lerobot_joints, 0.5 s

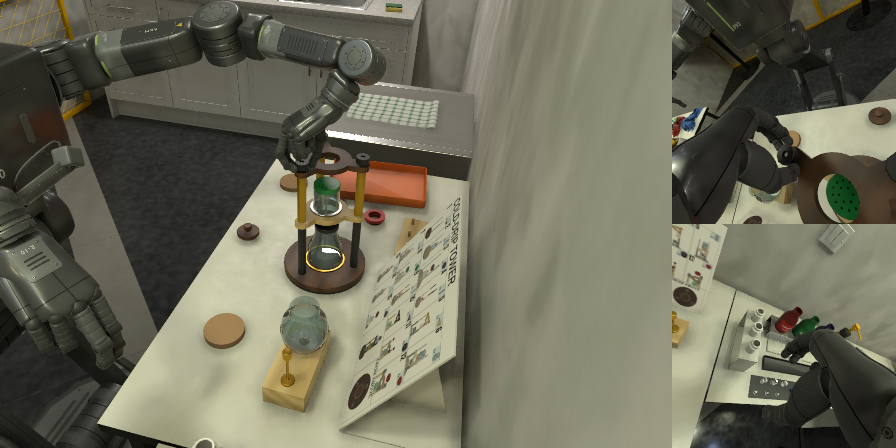R joints 83 62 -59 130 -115 106 -103, 400 -269 342, 0 0 -100, 94 -34 0, 69, tips 16 5 124, 21 90 125, 4 89 125, -10 40 66, -21 39 60. L joints 105 24 -111 44 139 -113 -126, 510 228 317, 0 0 -100, 85 53 0, 24, tips 17 -27 124, 24 -66 125, 7 -67 125, -10 -43 56, -22 -41 51. Torso joints 378. Base. Camera 754 -564 803, -17 78 -61, 97 24 4
{"right_j1.pos": 82.7, "right_j2.pos": 62.3, "right_j3.pos": -59.5, "right_j4.pos": 130.5, "right_j5.pos": -115.3, "right_j6.pos": 105.8, "right_j7.pos": -102.9, "right_grip.pos": 72, "right_thumb_x.pos": 15.5, "right_thumb_y.pos": 5.2, "right_thumb_z.pos": 124.3, "right_index_x.pos": 21.1, "right_index_y.pos": 89.9, "right_index_z.pos": 125.2, "right_middle_x.pos": 3.6, "right_middle_y.pos": 89.4, "right_middle_z.pos": 124.9, "right_ring_x.pos": -9.9, "right_ring_y.pos": 40.2, "right_ring_z.pos": 66.3, "right_little_x.pos": -21.4, "right_little_y.pos": 39.2, "right_little_z.pos": 59.8, "left_j1.pos": 104.6, "left_j2.pos": 24.2, "left_j3.pos": -111.1, "left_j4.pos": 43.7, "left_j5.pos": 139.1, "left_j6.pos": -112.8, "left_j7.pos": -125.5, "left_grip.pos": 25, "left_thumb_x.pos": 16.6, "left_thumb_y.pos": -27.3, "left_thumb_z.pos": 124.2, "left_index_x.pos": 23.6, "left_index_y.pos": -66.2, "left_index_z.pos": 125.2, "left_middle_x.pos": 6.7, "left_middle_y.pos": -66.9, "left_middle_z.pos": 125.0, "left_ring_x.pos": -10.4, "left_ring_y.pos": -43.0, "left_ring_z.pos": 55.9, "left_little_x.pos": -21.8, "left_little_y.pos": -41.5, "left_little_z.pos": 51.2, "t1.pos": 378.5, "forward.pos": 0.0, "left.pos": 0.0, "turn_left.pos": 0.0}

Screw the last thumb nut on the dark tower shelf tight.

{"right_j1.pos": 82.6, "right_j2.pos": 62.4, "right_j3.pos": -59.5, "right_j4.pos": 130.6, "right_j5.pos": -115.4, "right_j6.pos": 105.6, "right_j7.pos": -102.8, "right_grip.pos": 72, "right_thumb_x.pos": 15.4, "right_thumb_y.pos": 5.4, "right_thumb_z.pos": 124.3, "right_index_x.pos": 21.1, "right_index_y.pos": 89.8, "right_index_z.pos": 125.2, "right_middle_x.pos": 3.6, "right_middle_y.pos": 88.8, "right_middle_z.pos": 125.7, "right_ring_x.pos": -10.4, "right_ring_y.pos": 39.9, "right_ring_z.pos": 66.2, "right_little_x.pos": -21.2, "right_little_y.pos": 39.2, "right_little_z.pos": 59.9, "left_j1.pos": 111.1, "left_j2.pos": 44.2, "left_j3.pos": -112.9, "left_j4.pos": 72.2, "left_j5.pos": 141.6, "left_j6.pos": -74.9, "left_j7.pos": -73.7, "left_grip.pos": 35, "left_thumb_x.pos": 15.9, "left_thumb_y.pos": -22.7, "left_thumb_z.pos": 124.2, "left_index_x.pos": 23.2, "left_index_y.pos": -71.8, "left_index_z.pos": 125.2, "left_middle_x.pos": 6.6, "left_middle_y.pos": -71.1, "left_middle_z.pos": 125.0, "left_ring_x.pos": -10.4, "left_ring_y.pos": -42.0, "left_ring_z.pos": 57.8, "left_little_x.pos": -21.8, "left_little_y.pos": -40.5, "left_little_z.pos": 53.2, "t1.pos": 379.5, "forward.pos": -0.1, "left.pos": 0.0, "turn_left.pos": 0.0}
